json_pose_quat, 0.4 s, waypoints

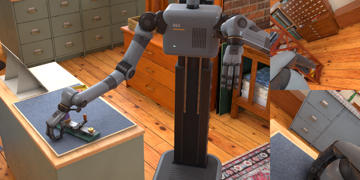R 552 -592 29, 0 1 -100, 77 -64 0, 18, tips 16 28 123, 25 63 125, 6 63 125, -13 41 60. L 556 214 430, 0 1 -100, -100 1 0, 96, tips 17 13 122, 29 -106 123, 6 -107 125, -18 -107 121. Base. Camera 1976 252 1094, -85 -26 -45, -27 96 -3
{"right": {"position": [0.552, -0.592, 0.029], "rotation": [0.001, -0.905, -0.426, -0.003], "gripper": 0.018, "thumb": [0.016, 0.028, 0.123], "index": [0.025, 0.063, 0.125], "middle": [0.006, 0.063, 0.125], "ring": [-0.013, 0.041, 0.060]}, "left": {"position": [0.556, 0.214, 0.430], "rotation": [0.002, -0.704, 0.710, 0.004], "gripper": 0.096, "thumb": [0.017, 0.013, 0.122], "index": [0.029, -0.106, 0.123], "middle": [0.006, -0.107, 0.125], "ring": [-0.018, -0.107, 0.121]}, "base": [0.000, 0.000, 0.000]}

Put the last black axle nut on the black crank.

{"right": {"position": [0.551, -0.592, 0.055], "gripper": 0.003, "thumb": [0.019, 0.045, 0.119], "index": [0.024, 0.053, 0.122], "middle": [0.006, 0.055, 0.122], "ring": [-0.013, 0.042, 0.056]}}
